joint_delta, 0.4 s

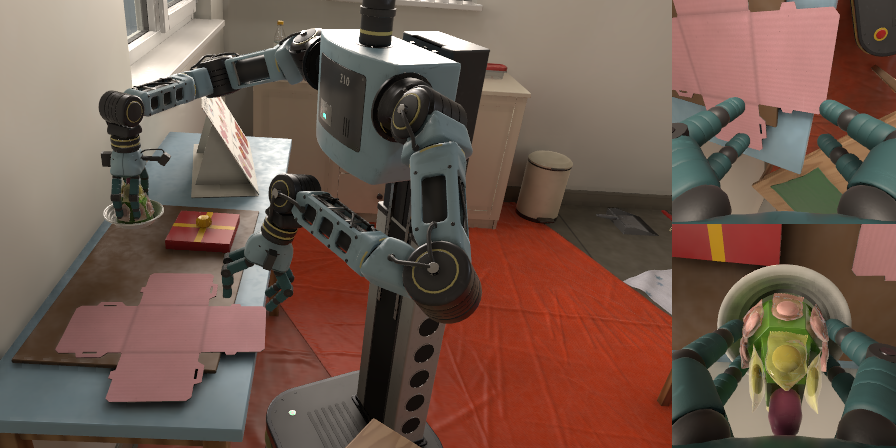R joints 59 50 -67 95 71 -90 -30, 494 -254 911, 0 0 -100, 33 94 0, 66, tips 19 -40 131, 19 42 131, -19 41 131, -19 -40 131. L joints 26 57 -61 142 33 -84 53, 339 138 894, 33 -12 -94, -88 32 -35, 60, tips 19 36 122, 19 -40 126, -19 -40 126, -19 40 126. Torso joints 744. Base. Camera 579 951 1510, -39 -79 -48, -91 41 7

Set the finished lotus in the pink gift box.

R520343471485459460617485t500521497i500468494m500469494r500530494 L459517472496421552515480t500490490i500513488m500513488r500487488 B500500500
